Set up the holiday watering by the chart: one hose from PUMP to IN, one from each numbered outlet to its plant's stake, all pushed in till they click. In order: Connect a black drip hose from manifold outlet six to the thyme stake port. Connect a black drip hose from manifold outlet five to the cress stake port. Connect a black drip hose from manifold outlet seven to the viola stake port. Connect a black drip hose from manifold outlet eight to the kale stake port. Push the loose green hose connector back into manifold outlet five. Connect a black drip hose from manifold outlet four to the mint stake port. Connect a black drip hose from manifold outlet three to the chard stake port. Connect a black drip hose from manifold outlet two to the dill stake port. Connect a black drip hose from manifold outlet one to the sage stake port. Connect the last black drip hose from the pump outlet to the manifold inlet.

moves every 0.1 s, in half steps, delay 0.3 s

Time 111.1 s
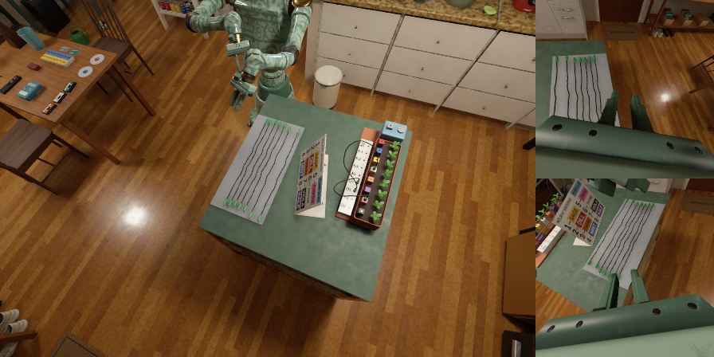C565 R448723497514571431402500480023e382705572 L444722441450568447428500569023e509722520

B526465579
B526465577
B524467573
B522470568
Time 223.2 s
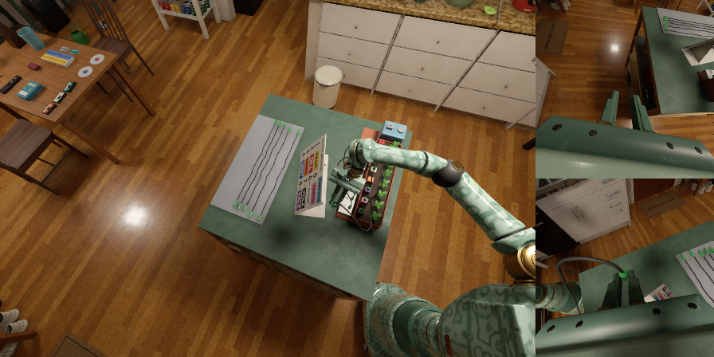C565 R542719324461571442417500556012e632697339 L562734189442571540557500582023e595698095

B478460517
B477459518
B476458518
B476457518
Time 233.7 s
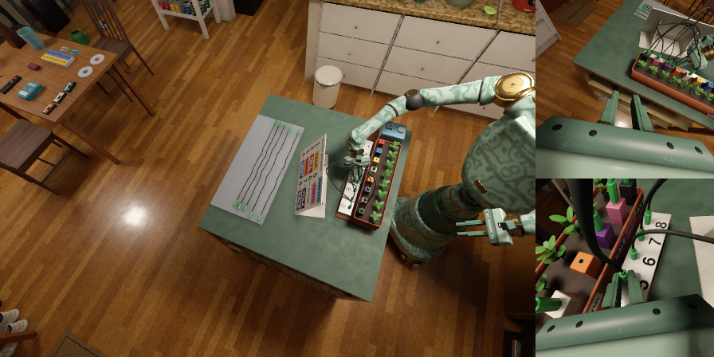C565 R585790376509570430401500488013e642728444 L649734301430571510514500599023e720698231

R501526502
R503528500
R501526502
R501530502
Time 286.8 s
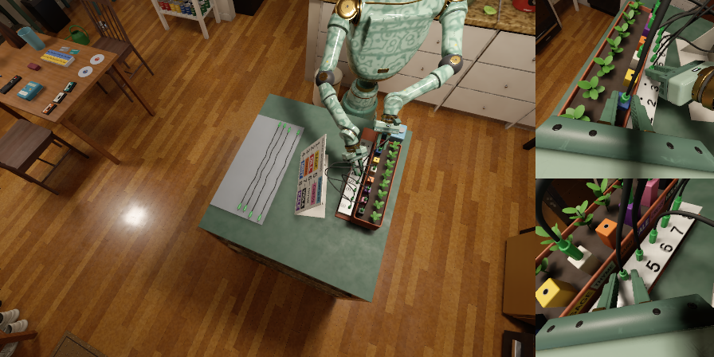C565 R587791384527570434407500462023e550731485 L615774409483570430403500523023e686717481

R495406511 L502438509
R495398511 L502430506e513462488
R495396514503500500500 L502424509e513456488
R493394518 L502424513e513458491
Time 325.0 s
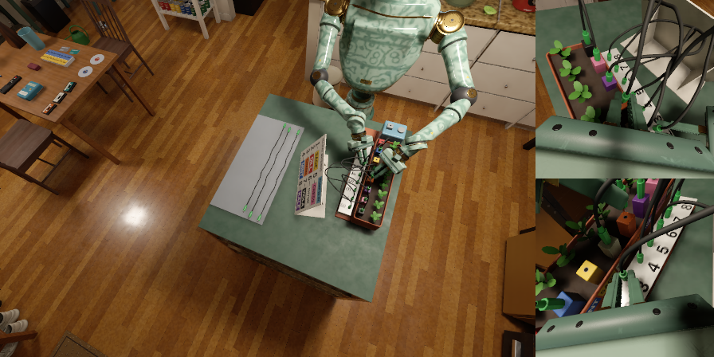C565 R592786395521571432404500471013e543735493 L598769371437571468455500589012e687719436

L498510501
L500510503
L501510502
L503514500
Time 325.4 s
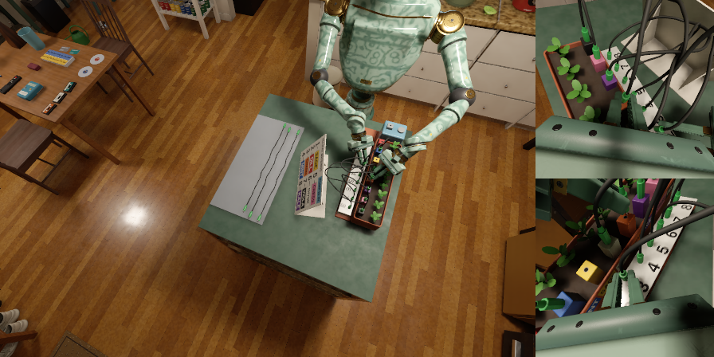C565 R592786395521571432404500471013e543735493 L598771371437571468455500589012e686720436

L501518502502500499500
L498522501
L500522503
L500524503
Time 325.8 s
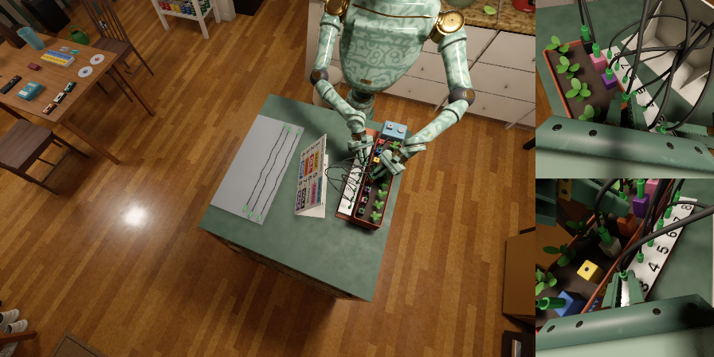C565 R593786395521571432404500471013e543735493 L598772371436570467454500589012e686721437

L500528503
L500532503
L499500498500500500500
L500502500502500496500
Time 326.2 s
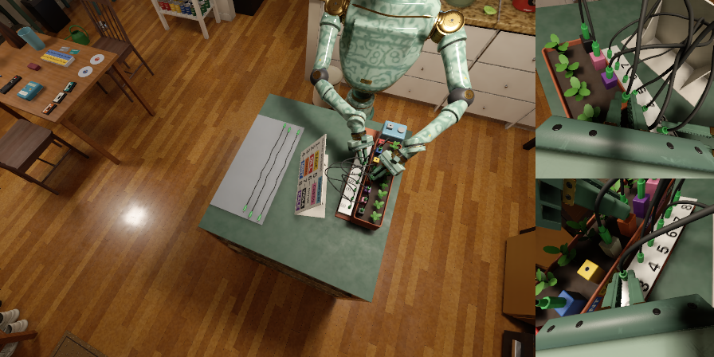C565 R593786395521571432404500471013e544735493 L598773371436569467454500589012e686722437

hold
hold
hold
hold
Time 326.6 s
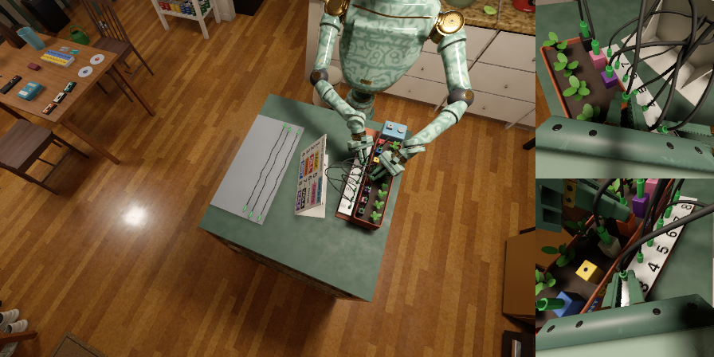C565 R592786395521571432404500471013e543735493 L598774371436570468454500589012e686722437

hold
R499504498 L500502503
R498506497
R496508495
R495508496 L500502503502502499500
R496508498
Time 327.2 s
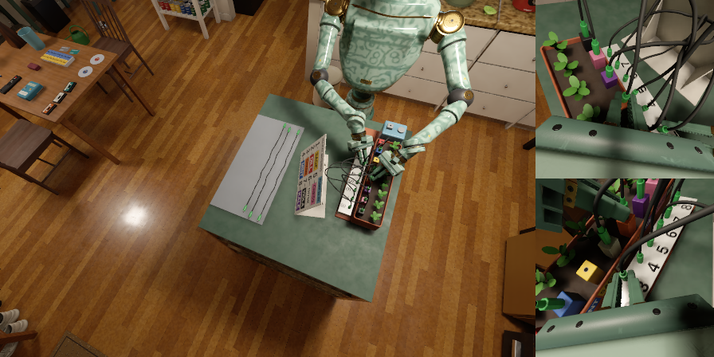C565 R592786395521571432404500471013e544735493 L598774371437570467454500589012e686722437

R499508498
R500508500
R500510500
R501510502
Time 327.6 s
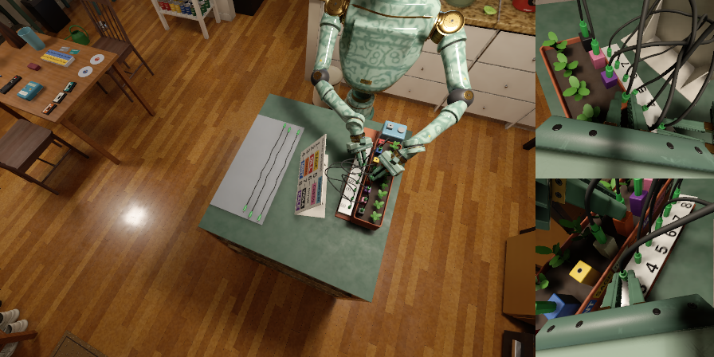C565 R591788394521571432404500471013e545735492 L598774371436570468455500589012e686722437

R501510502
R500514500
R498516501 L500502503502500499500
R498518501
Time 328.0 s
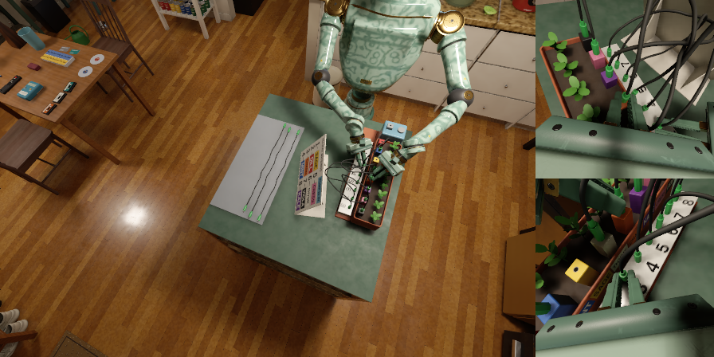C565 R591790394521571432404500471013e545735493 L598774371437570468455500589012e686722437

R498522501
R498524501
R498528501
R498524501
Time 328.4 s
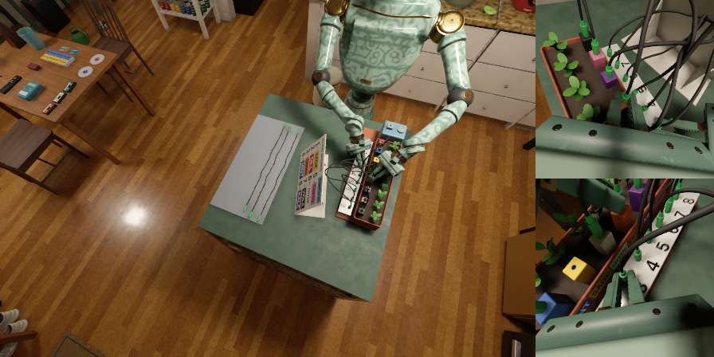C565 R591791394521570432404500471013e546736493 L598774371437570467454501589012e685722437

R498530501
R500502497500500500500 L500502497500500500500
R500502500503500500500
hold
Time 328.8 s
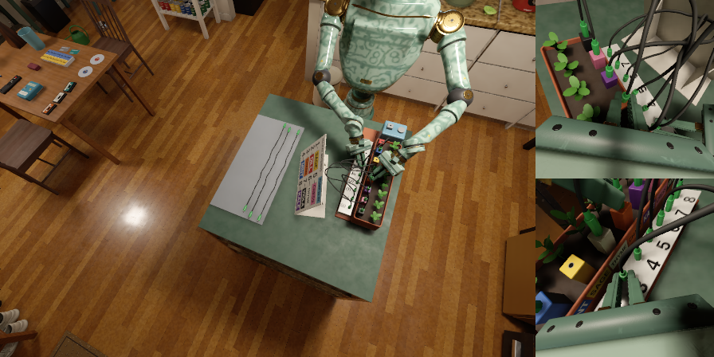C565 R591792394521569431404500471013e547736493 L598774371437570467454501589012e685722437

R500502500
hold
hold
L500500500500500500500
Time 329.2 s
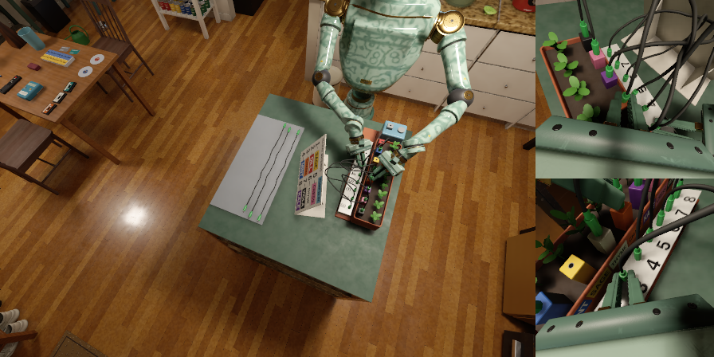C565 R592792394521569431404500471013e546737493 L598774371437570467454500589012e686722437

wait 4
R500502500503500500510 L500500500500500500510
hold
R500500500500500500500
hold
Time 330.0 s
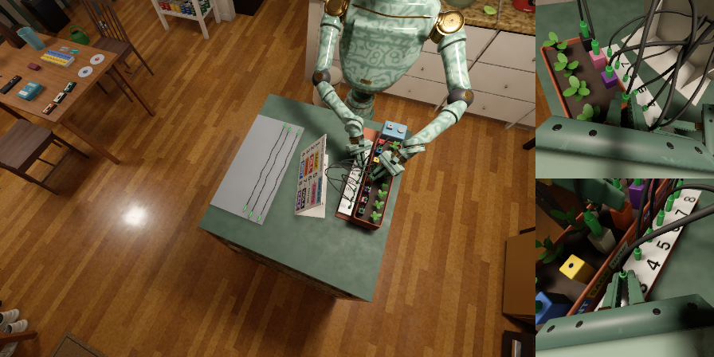C565 R592792394521569431404500471013e546737493 L598774371437570467454500589012e686722437

hold
R500498500
R500494503 L503496500
R498488507501500502500 L506490501
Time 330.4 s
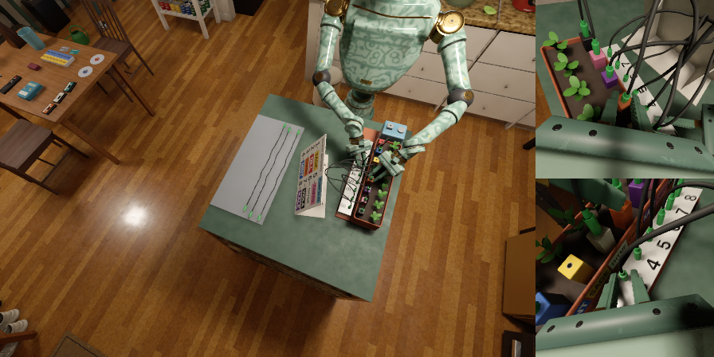C565 R591793394521570432404500471023e547736493 L598774371437570467454500589022e686722437

R497476512 L511474505
R495458516 L516456508
R493438515502500499500 L520436510
R495418514 L524418512
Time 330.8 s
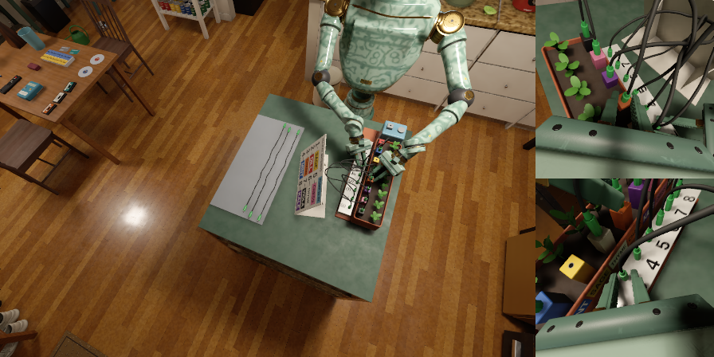C565 R591791394521570432404500471023e545736493 L599773371437570467454500589022e686722437

R497404512 L525402514
R494396512e466460490 L525394514
R493394515e466454488 L527400520
R493392518 L530414535
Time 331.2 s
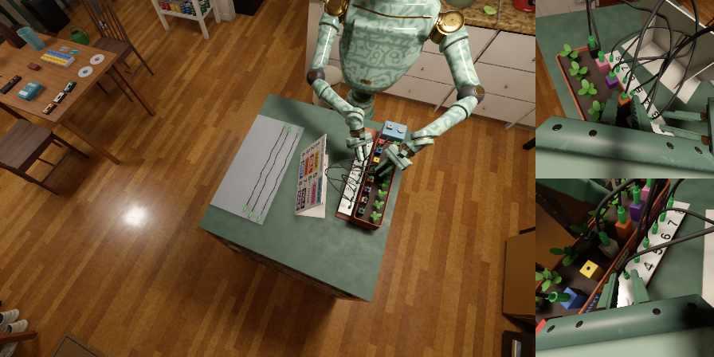C565 R590779397521571432404500471023e539734494 L603761373437570467454501589022e694716436

R495396524501500502500 L536440556
R500402530 L540466578
R509420543 L541484594
R521444562 L543494602
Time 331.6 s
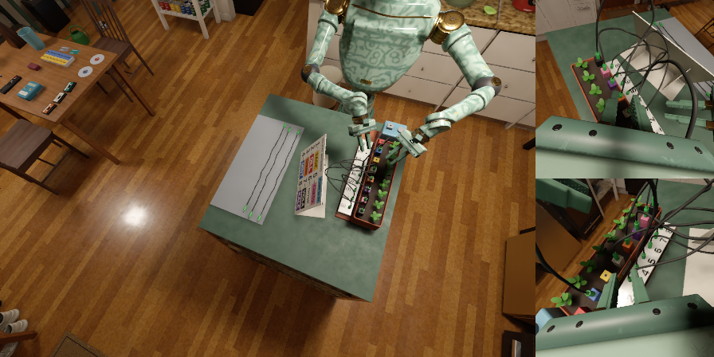C565 R589757400521570432404501471023e531726492 L609741377437570467454501589022e703707437

R528468579 L543498602
R533488590 L542500601
R532498581 L534500584
R525500558 L525502561
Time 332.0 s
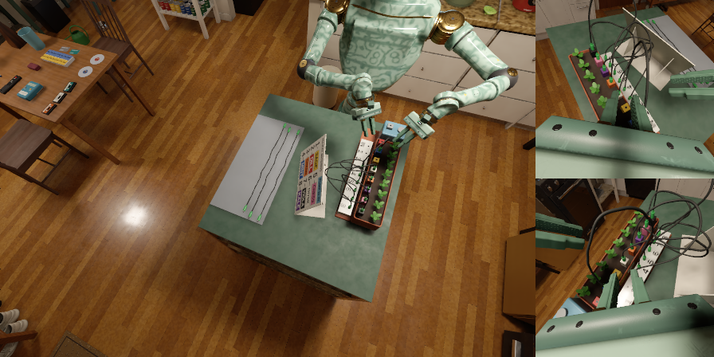C565 R591740409521570432404500471023e526719492 L617736396437570466454501589022e718704444

R515500534 L513502535502500499500
R506502515 L505502514
L501500504
L500500503
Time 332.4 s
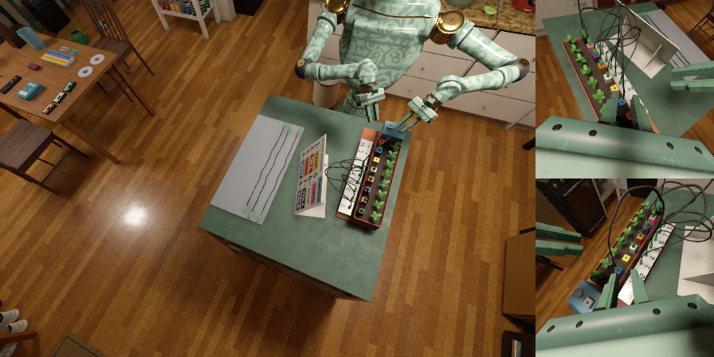C565 R597738425520570432404500471023e524721494 L624736413437570467454501589022e729702452

hold
B500499500
B499496499
B499491499
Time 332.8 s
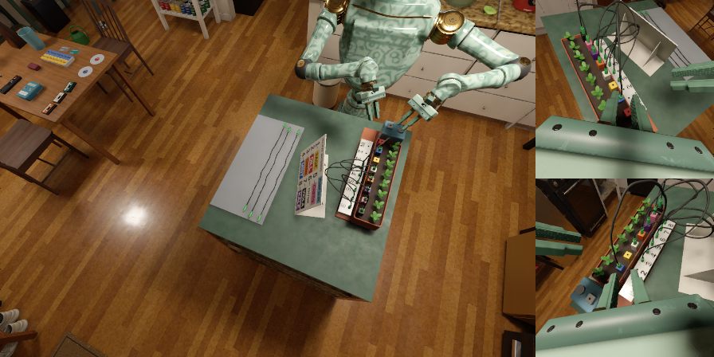C565 R598738427520570432404500471023e524721494 L625736415437570467454500589022e729701452

B499485498
R497498502 B498480497
B497476496
B497471496
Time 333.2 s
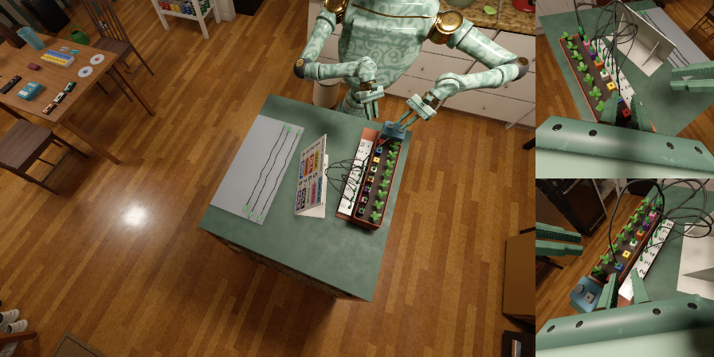C565 R596739427520571432404500471023e523721495 L624736416437570467454500589022e728701453

B496467495
B496463494
B495458493
B495454493
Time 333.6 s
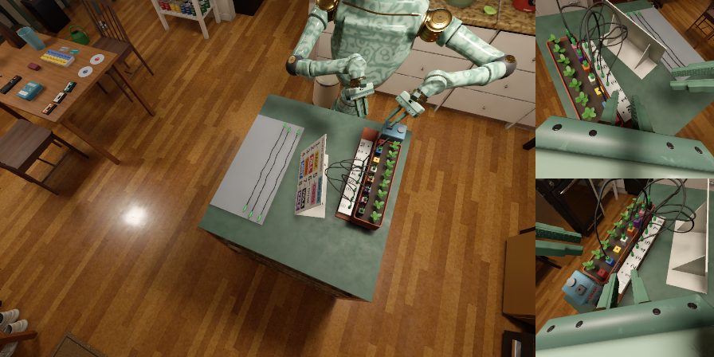C565 R585738433519570432404500472023e513721501 L612736421436570468455500589022e718701457

B494451493
B494448492
B494445492
B494443492
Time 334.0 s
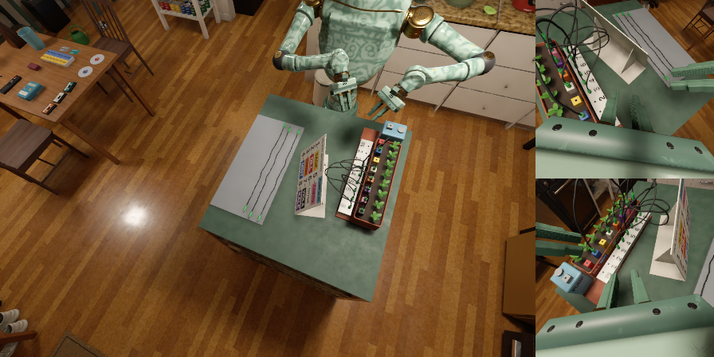C565 R566738443518570431403500474023e498721512 L593736431436570469457500590022e701701464

B493441491
B493439490
B493438491
B493437491
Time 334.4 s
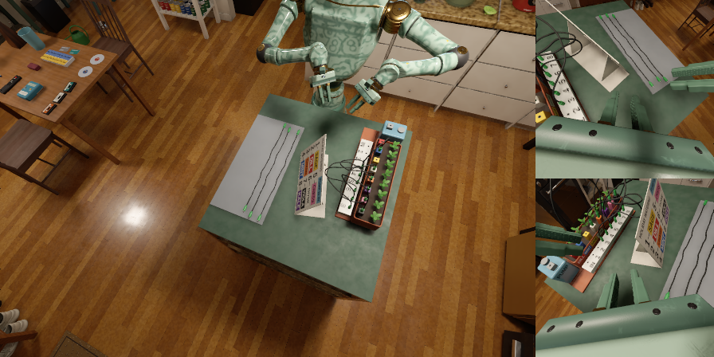C565 R543738456517570431403500477023e477721526 L570736443435570471459500591022e679701473

B492437490
B492437490
B493437491
B493438491
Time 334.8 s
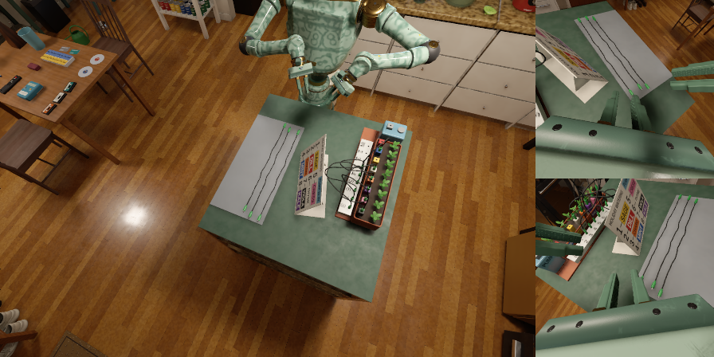C565 R521738470515570431402500479023e454721543 L547736456434570472461500592022e655701485

B493440491
B493442491
B494443491
B494445492
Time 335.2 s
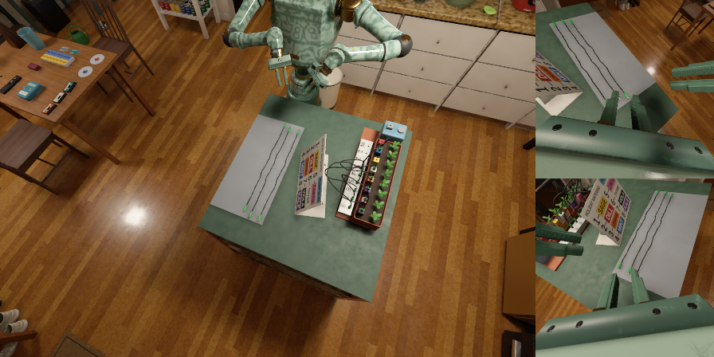C565 R493738488513570430402500482023e431721561 L519736473434570474464500593022e630701497

B494448492
B494452492
B495456493
B496459494
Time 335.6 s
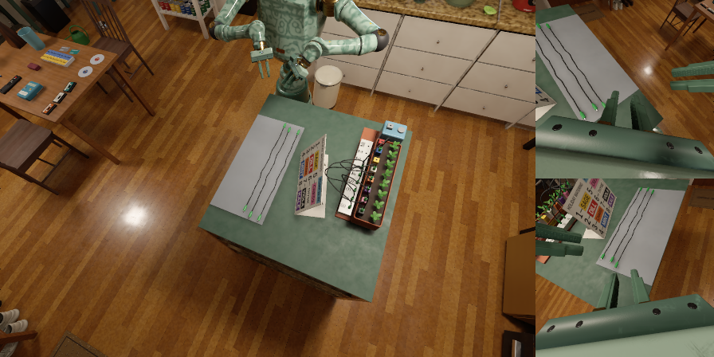C565 R473738501511570430401500484023e410721578 L499736486433570476466500594022e607701509

B496463495
B496467495
B497472496
B498477497
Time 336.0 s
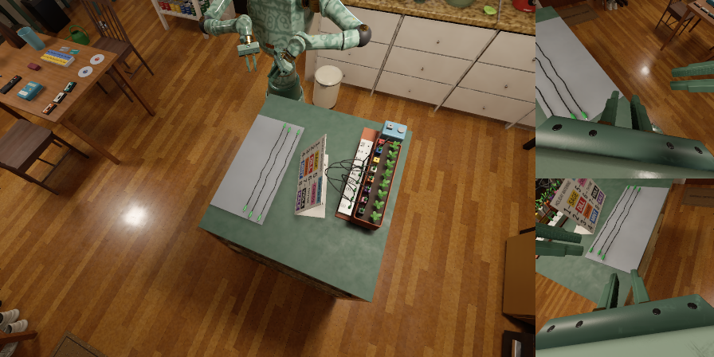C565 R456738514510570430401500486023e394721592 L481736498433570477468500595022e590701519

B498481497
B498486498
B499492499
B500496500
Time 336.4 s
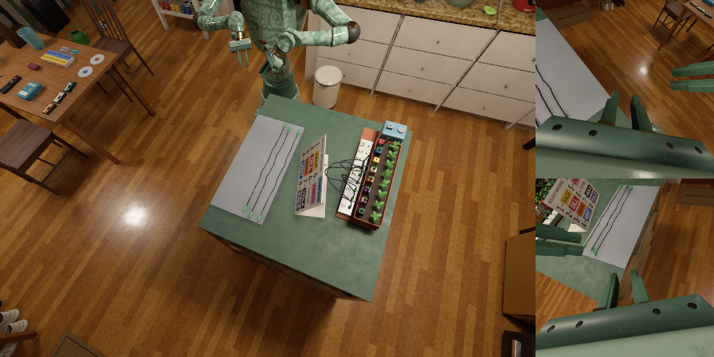C565 R444738522509570429401500488023e384721600 L469736506432570478470500595022e579701525

B502496505
B505493516
B509487528
B512481539
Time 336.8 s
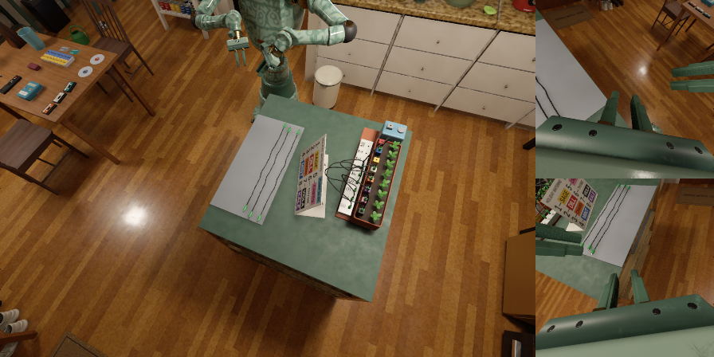C565 R441738525509570429401500488023e380721604 L466736508432570478470500595022e575701527

B516476549
B520472558
B522468566
B524465572
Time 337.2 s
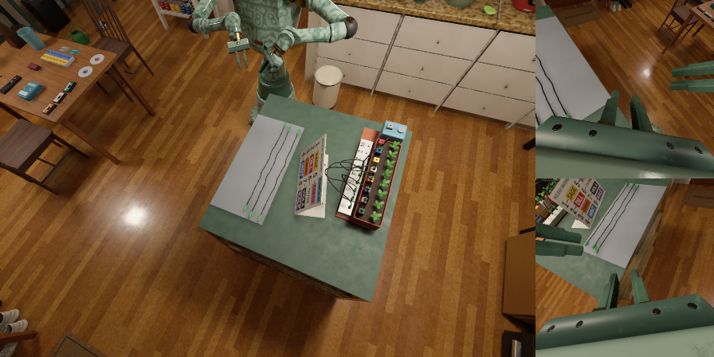C565 R444738521515570431402500479023e377721596 L470736507434570472461500592022e577701534

B526463577
B528462580
B528462581
B528462579
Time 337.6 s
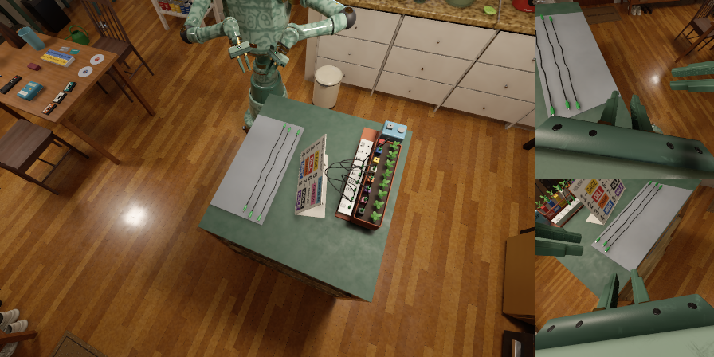C565 R450738513528570435408500460023e370721575 L478736505441570460444500583022e577701552

B526463577
B525465573
B522468566
B520472558
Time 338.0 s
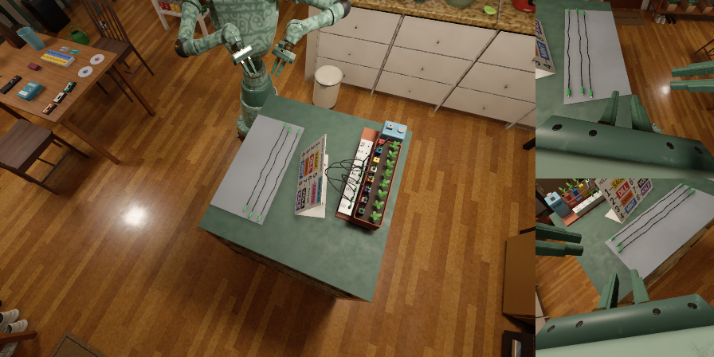C565 R459738506543570443420500440023e367721547 L488736504452570447426500567022e574701573

B517476550
B513480540
B509486528
B505492516
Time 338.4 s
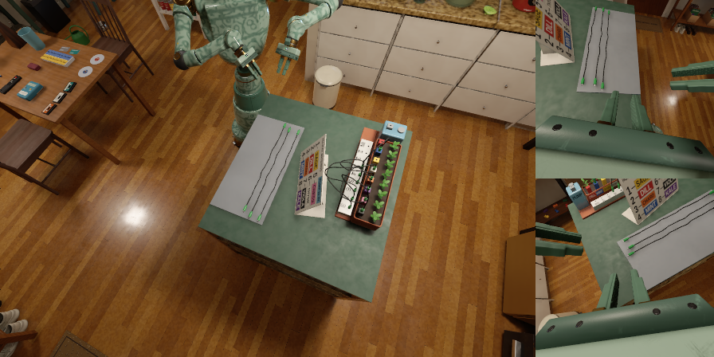C565 R467738502553570452433500426023e369721524 L496736506463570439415500552022e567701590

B502496508
B502494510
B505487521
B509479535
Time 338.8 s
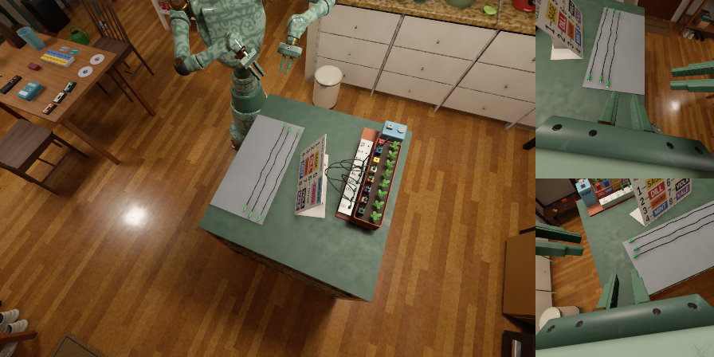C565 R470738501556570456439500421023e372721514 L499736507468570437411500546022e563701598

B512473548
B515467558
B517462567
B519458573
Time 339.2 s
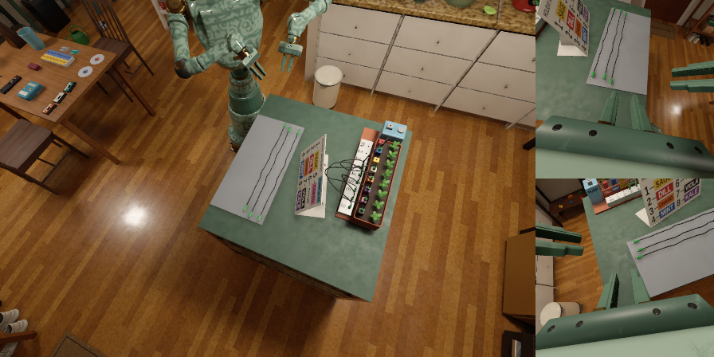C565 R473738500559570461445500417023e373721507 L501736509472570434408500539022e559701603

B521456577
B521456578
B520457576
B519459571
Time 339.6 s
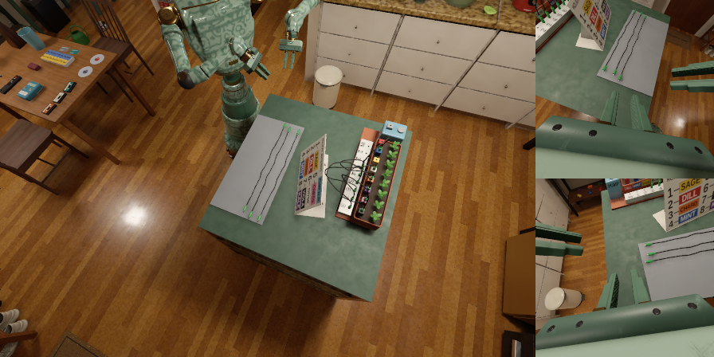C565 R479738501565570471460500408023e380721488 L505736514484570431403500523022e544701617

B517462565
B515467556
B512474545
B508481533
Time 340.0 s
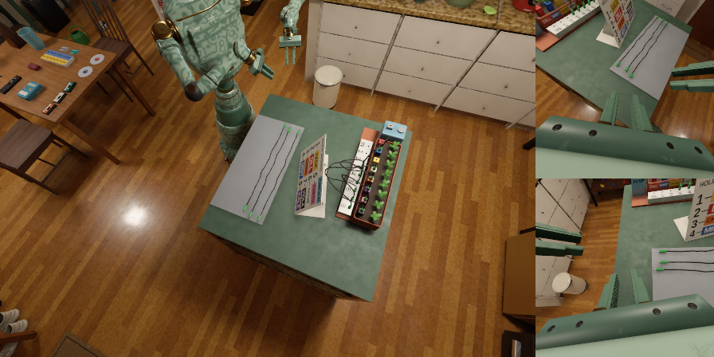C565 R486738502570570488483500401023e392721468 L509736521502570429400500498022e524701630

B504489520
B502494508
B502492504
B503484507
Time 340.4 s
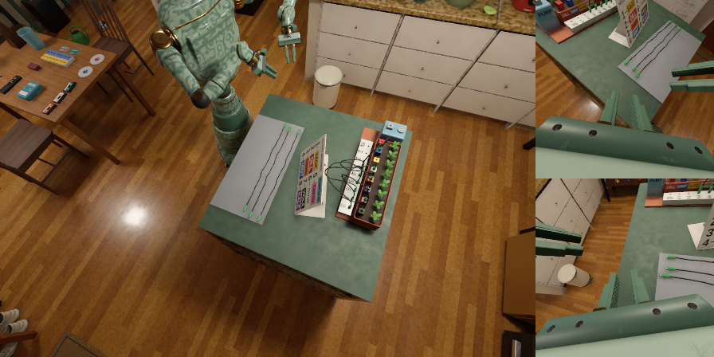C565 R490739503571570497496500400023e402721457 L510736525510570430401500486022e510701636

B505475511
B507465516
B509456520
B511449524
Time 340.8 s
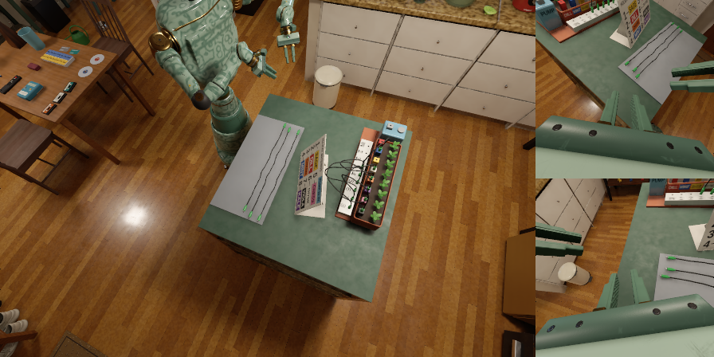C565 R489738502571571498498500400023e402721454 L509737524512570430401500484022e506701635

B513443527
B514438530
B514434531
B515431532
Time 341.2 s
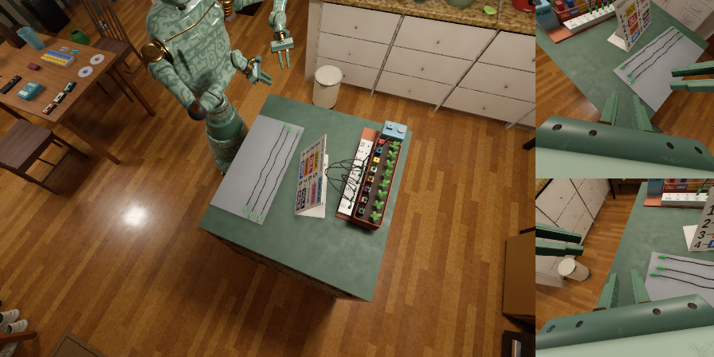C565 R483738490571570503504500400023e400721439 L501736514516570431402500478022e493701626

B516430533
B515431532
B514434531
B514438529
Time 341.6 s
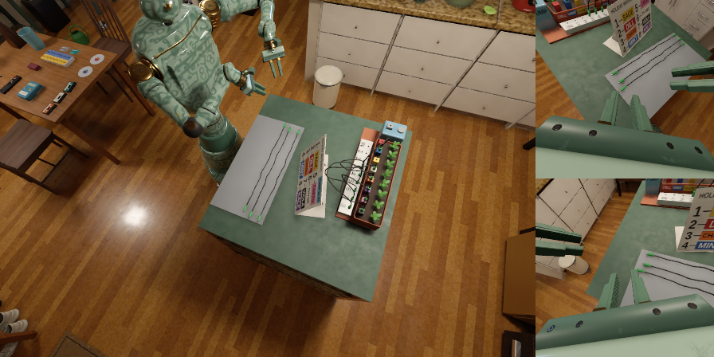C565 R476738474570570509513500401023e398721415 L492736499522570432405500469022e474701610

B513443527
B511449524
B509456521
B507465517
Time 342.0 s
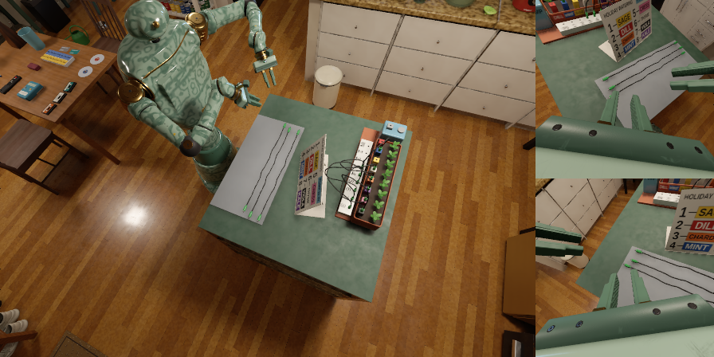C565 R470738457569570516522500402023e398721391 L484736483528570435408501461022e456701592

B505474512
B503484507
hold
hold
